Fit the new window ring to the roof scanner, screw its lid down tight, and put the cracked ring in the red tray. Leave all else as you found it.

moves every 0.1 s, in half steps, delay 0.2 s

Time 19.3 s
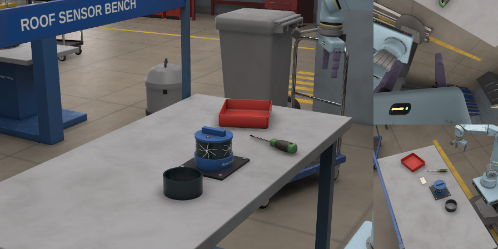C518 R596598679493600505491494599072e631549601

hold
R495508506504506507500
R491522511507514517494
R487538519510524526500
R480548525515530535496
R479552527515534541500
R479554527514536546496
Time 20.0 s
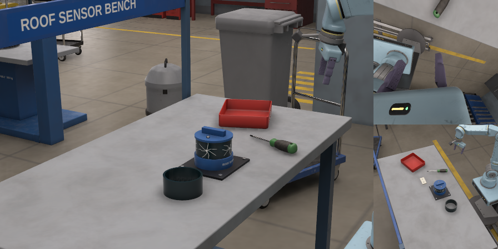C518 R593606683477596516509486599062e633549599

R478554530511534543500
R481550527509532537500
R483550526508530533494
R486546523506528527500
R488540523504524520500
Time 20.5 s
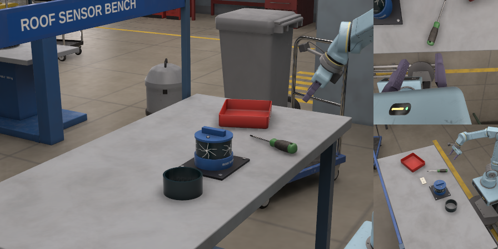C518 R587620691452580536545487588052e633549600

R489538520503522516500
R489540518505522515495
R491534518504522513500
R494530514503518510500
R493526513502516508500
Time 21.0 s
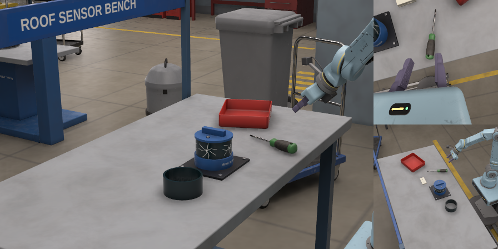C518 R584632697450569551566493575047e629550606

R493526513501516510500
R491526513501516510500
R493526513502516508497
R493526513503516510497
R494526514503516510497
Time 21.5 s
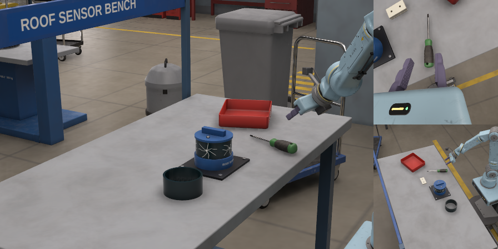C518 R582638700452565559576497565047e625551612

R495520512502510508500
R499506504501504504500
hold
hold
hold
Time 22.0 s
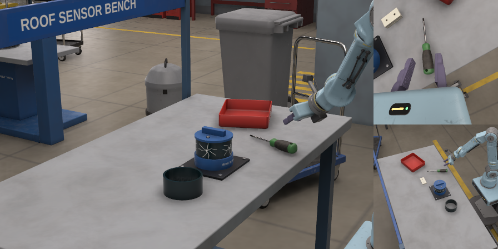C518 R582642702454562564581500559044e622551616

hold
R494516500
R485536500
R479554500
R477564499e438522544
R481568500e433528548
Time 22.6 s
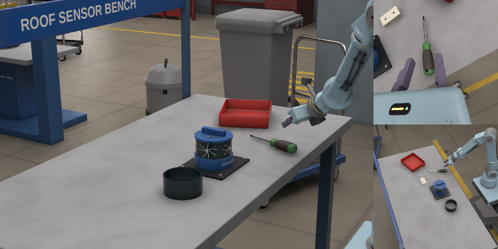C518 R579649702454562564581501559044e616553622

R487566498e442530549
R496550499e460524540
R497530499502500499491e476516524
R497514497e488508508
R492504496
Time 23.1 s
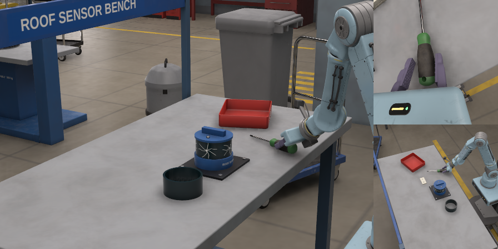C518 R576663702454562564581500559044e603560633

R495500497500500500465
hold
hold
hold
hold
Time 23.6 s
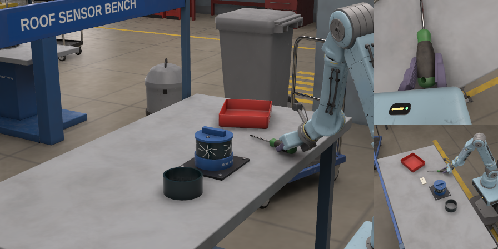C518 R575664702454561564581500559033e602560632

hold
R498480501492492496500
R498460501484486490500
R502454499486486488500
R498460501488488489500
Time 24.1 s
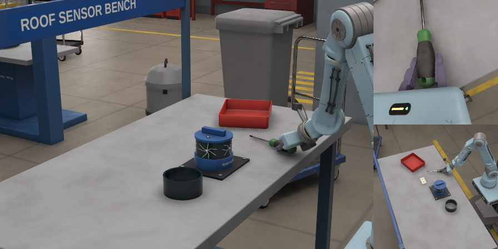C518 R574660701453566558578500563032e608558629

R498466501489488491500
R498472501491490492500
R499478503494494494500e528494496
R496478501494494495500
R499478503495492497500
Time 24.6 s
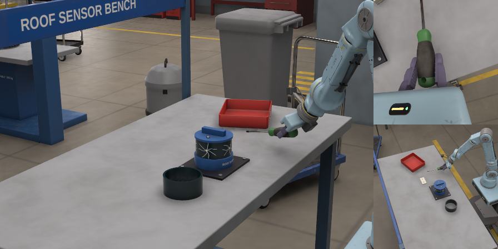C518 R574652701454575547571500570032e619554626

R497480499494492494500
R498482501493492490500
R496482499491490490500
R494484500490488488500
R496484501492488488500
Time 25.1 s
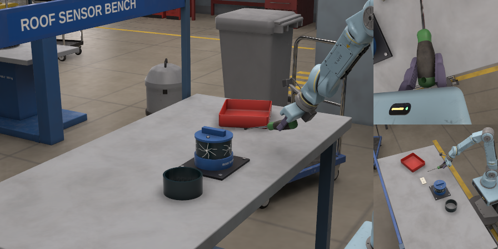C518 R573647702456581539566500575032e619554623

R496482501492488488500e480502498
R496482501490488488500e477502499
R487476500485480479500e468506504
R484468501482470468500e456514514
R480464502479466460500
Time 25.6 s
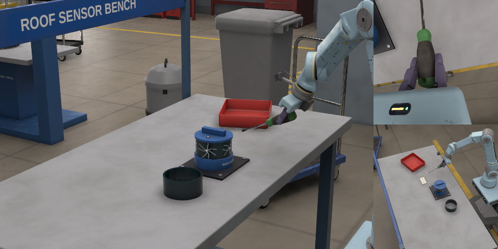C518 R572641702464590523553500585032e613554623

R478464503479462454500
R478464503483460451500
R476464503487460450500
R476464503491460450500
R474464504495460449500
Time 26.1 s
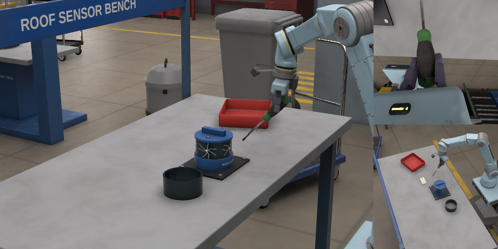C518 R566631702502600500520499598032e598561630

R475468501499460448500
R478476503501458449500
R480490502504456451500
R482504503509456453500
R484514503514456456500
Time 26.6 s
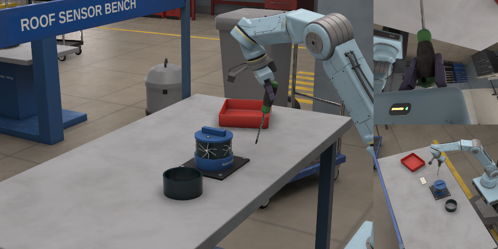C518 R561623703544590507485499599032e583569632

R488520502516456457500
R488522502517462466500
R492516500512474477500
R496512499507486489500
R497512499501494497500
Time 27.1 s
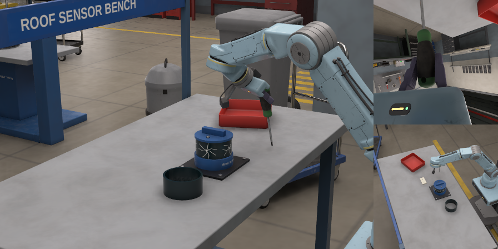C518 R557628704565564541447500585032e575571624

R497512499495498506500
R495510497490500514500
R491514492484502522500
R491514490481502527500
R491516490479502527500
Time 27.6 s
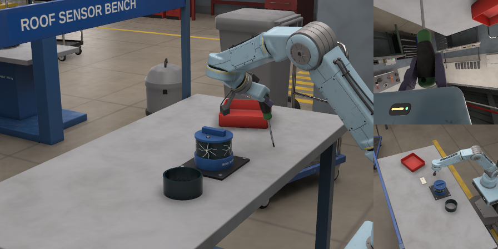C518 R556629703560568541445499583033e577570625

R491516492477502528500
R491516492477500528500
R494514494479502527500
R493514492479502527500
R489514493482500529500
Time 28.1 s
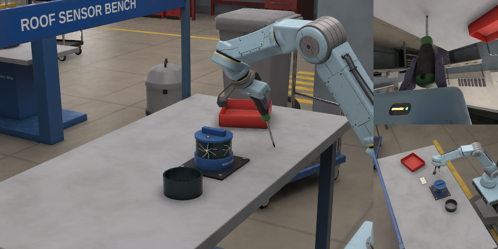C518 R553631701543585529445500584032e583567628

R492512494484500524500
hold
hold
R497510499
R497510499496500508500
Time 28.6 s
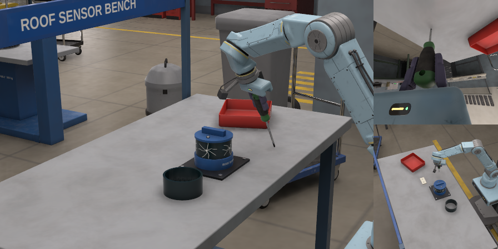C518 R552632701533592522445500584031e587566629

hold
hold
R498480501
R497446499496502508500
R499408498499504504500
R490394495501510504500
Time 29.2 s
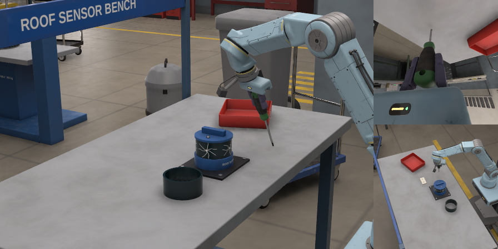C518 R552626700530593520445500584031e588565629

R464404478502532514500
R442426461502554527500
R426450450501566531500
R422468445499574532500
R418478439497578530500
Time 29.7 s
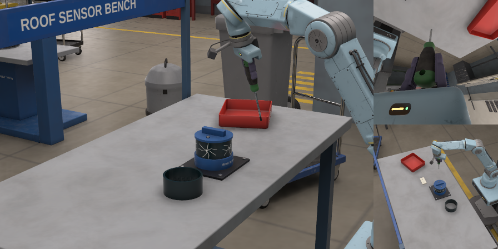C518 R538603691517598510487492599031e586566628

R422482443492576530500
R440488456492558521500
R462496472493536513500
R483498486497518505500
hold
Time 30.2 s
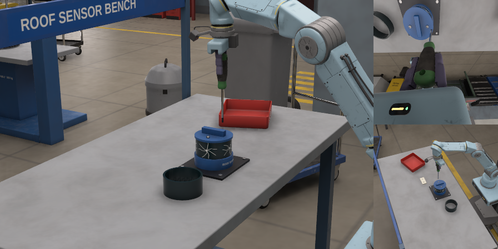C518 R523599680501600500538499592031e580568625

hold
hold
R503512497501498502500
R505524494
R505520494e513490496
R501514497
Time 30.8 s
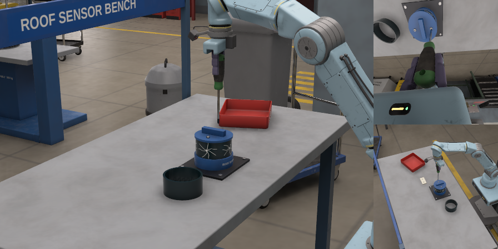C518 R523601679500600500540500592031e581567624

R502512499
R499514498
R500510500
hold
hold
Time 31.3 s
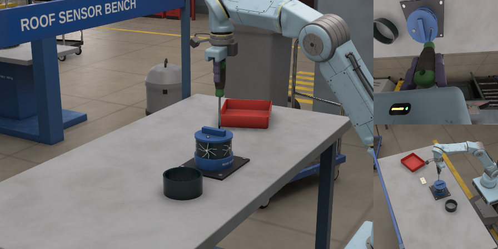C518 R523604678500600500540500592031e583566623

R494508502499470498500
R489508504499438498500
R486508502498416501500
R485508498498402501500
R484508495498394501500
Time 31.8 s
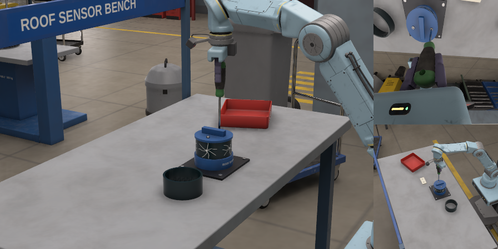C518 R522604679500600500501500600031e582567626

R483508493497394499500
R486508490497392499500
R490508486498392501500
R493506485496394501500
R493506483496394499500
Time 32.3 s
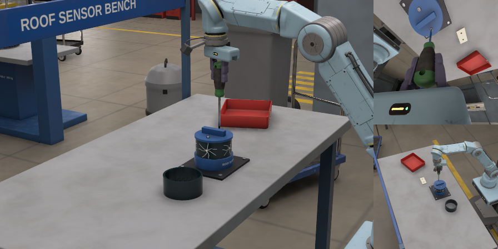C518 R519604677500600501422499563031e583567628

R497506482497394497500
R501506483496394499500
R505506484496394499500
R508506485495392497500
R510506484497392497500
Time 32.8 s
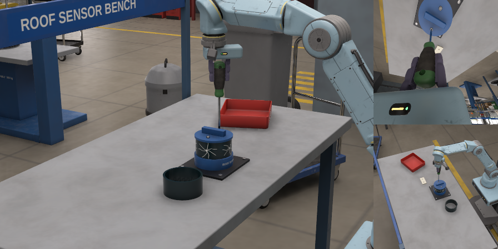C518 R518604673499600501409500459031e587566629

R513506488495394497500
R516506491495394497500
R515506495496394495500
R516506497496396495500
R517506501497398497500
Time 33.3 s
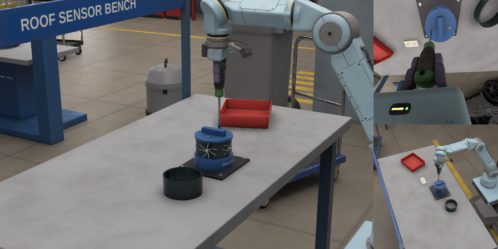C518 R521604671499600502477501403031e592563630

R516506505497398497500e519500519
R515506508496398495500
R512506511497400497500
R512506511499402496500
R507498508499428496500
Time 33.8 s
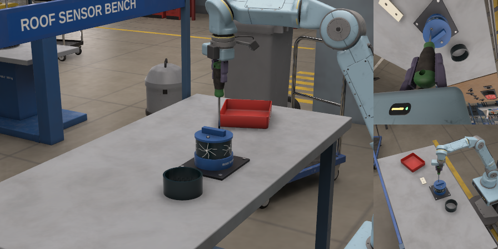C518 R525604672499600501574501433031e597563634

R504488505499468496500
R501484497499518498500
R495492491500564500500
R493498490500590500500
R491500490500596500500
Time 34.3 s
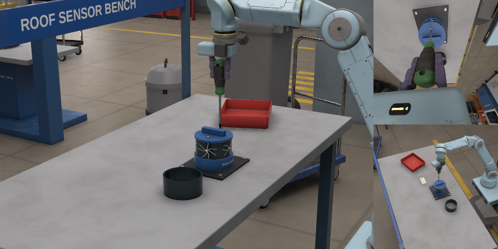C518 R525602672500600500584500446031e596563634

R489500491502600499500
R486500494502600499500
R485500498502602499500
R486500502500602500500
R486500502500604500500
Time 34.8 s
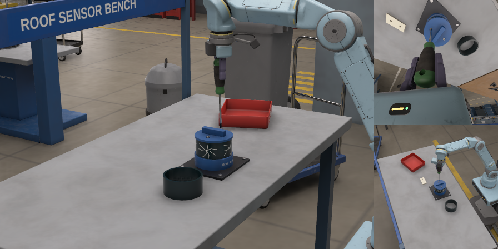C518 R522602670501600500497500400031e592564631

R487500504500604500500
R488500508502606499500
R489498512502606499500
R491500513500608500500e485510505
R494500514501606502500
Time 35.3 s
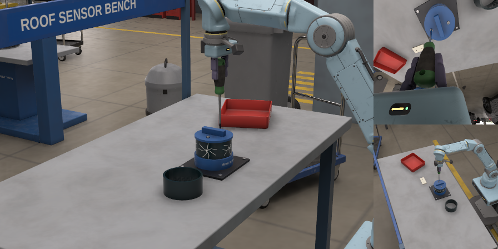C518 R518602672501600500414500449031e586566630

R498500515501604502500
R500500513500604500500
R504500513500606500500
R507500515500606500500
R510498512500606500500
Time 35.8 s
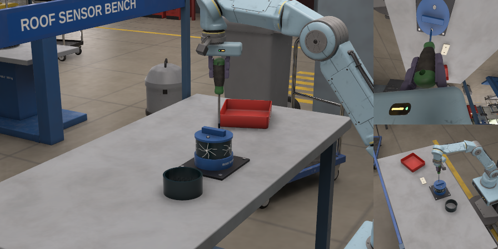C518 R518602676500600500411500545031e583568629

R511500509500604500500
R513500509502606499500
R514498506502606499500
R513500502500600500500
R515500500501586502500
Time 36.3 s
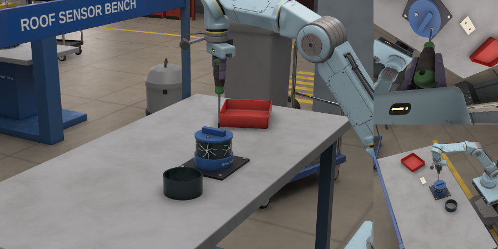C518 R521602679500600500482500598031e581568626

R510500499500564500500
R506504498500534500500
R500508500
R500512500
R500514500
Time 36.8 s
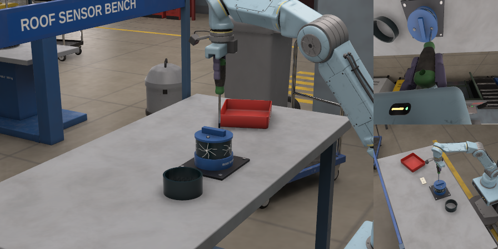C518 R523603678500600500540500592031e582566623

R500508500500500500500
R500506500
hold
hold
R494506502499470498500
R488506502499438498500
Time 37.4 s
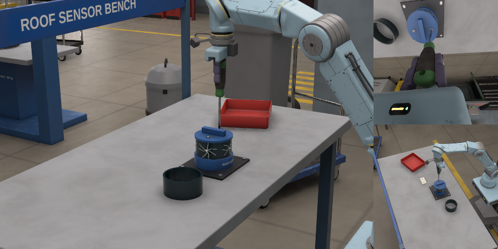C518 R523604678499600500540500592031e582566623

R485508500499416498500
R485508498500402500500
R484508495498394501500
R485508492497392499500
R486508490497392499500
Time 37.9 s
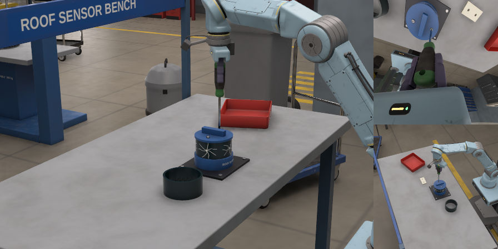C518 R520604678500600501463499593031e582567627

R490508486497392499500
R491508484496390499500
R495508483496392499500e514498512
R499508482496394499500e516496512
R503508482496394499500e517494507
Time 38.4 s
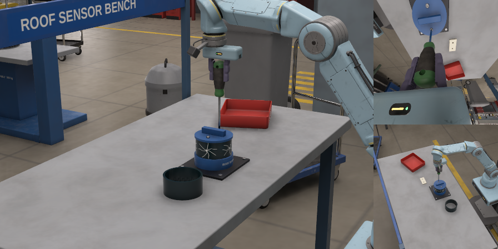C518 R518604675500600501402500517031e584567629

R505508482495392497500e517494507
R508508485497392497500
R510508486495392497500
R514508490495392497500
R514508491497394497500
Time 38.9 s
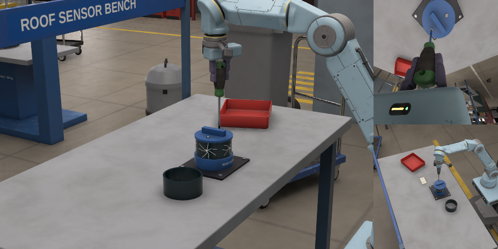C518 R519604672499600502426500433031e590565630

R515508495497394497500
R516506499496396495500
R515506502496398495500
R516506504499398496500
R514506506499396496500
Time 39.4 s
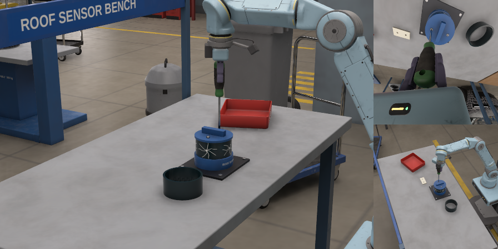C518 R523604671499600501525501403031e595563632

R512506511499400496500
R510506512499402496500
R507500510499426496500
R504490505499466496500
R499486498499518498500
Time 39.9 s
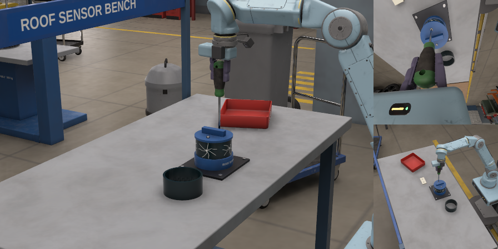C518 R526604673499600501590501457031e598563635

R497490490500564500500
R493496490500590500500
R491500490500598500500
R489500491500600500500
R487500493502600499500
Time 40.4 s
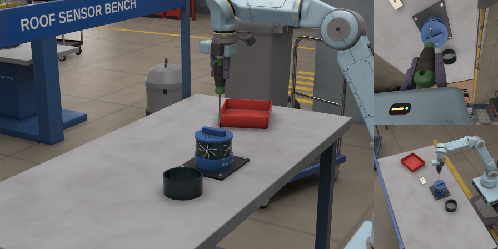C518 R525602671500600500560500420031e595563632

R484500496502600499500e485506498
R485500498500602500500
R486500502500606500500
R485500505500606500500
R486500509500606500500
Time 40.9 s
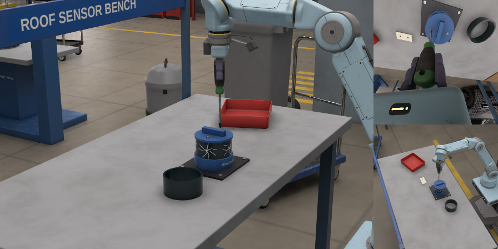C518 R521602670500600500459500409031e590564631

R489500512500604500500
R491500511500606500500
R494500514502606499500
R498500515502606499500
R500500515500604500500
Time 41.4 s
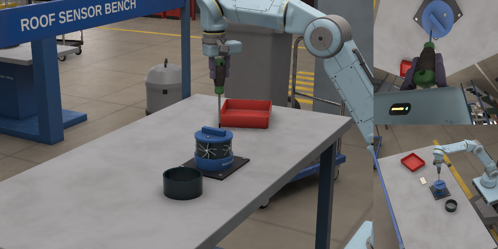C518 R518602673500600499403500477031e585567630

R502500514500606500500
R504500513500604500500
R510498512501604502500
R512500511502606499500
R513500509500606500500
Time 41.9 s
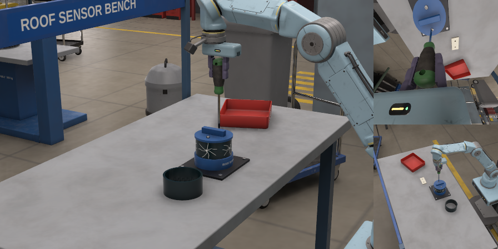C518 R519602677500600500436500577031e582568628

R514500506500606500500
R518498503500602500500
R513500500500586500500
R508500500502566499500
R506504498502534499500e507496496
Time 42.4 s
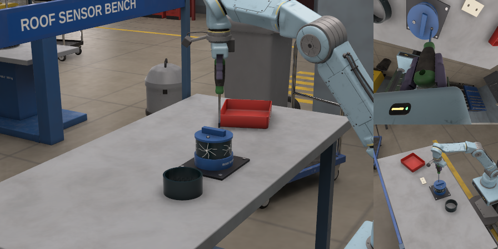C518 R522602679500600499526501597031e581567625

R502508499
R501512502
R499514498
hold
R500508500500500500500
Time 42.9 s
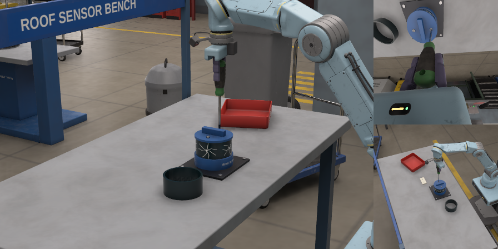C518 R523604678500600500540500592031e583566624

hold
hold
R492508502499470498500
R488508502499438498500
R485508500500416500500
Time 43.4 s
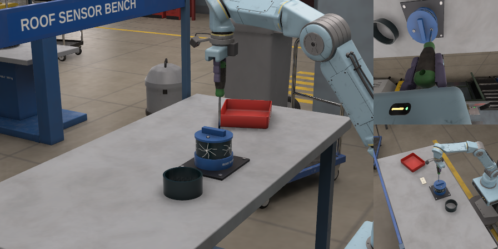C518 R523604678500600500532500595031e583566624

R485508498498402501500
R484508495497394499500
R483508493497392499500
R486508488498392501500
R490508486497390499500
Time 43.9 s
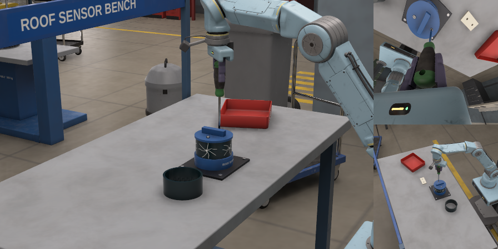C518 R519604678500600501445499584031e582568628

R493508483496392499500
R495508483496394499500
R499508482496392499500
R501508483496394499500
R505508484495394497500
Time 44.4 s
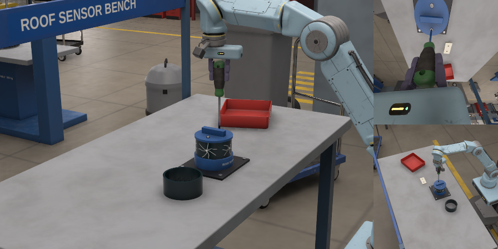C518 R518604674500600501400499507031e585567629

R508508485497392497500
R510508486497392497500
R514508490497394497500
R517508493495394497500
R515508495497394497500
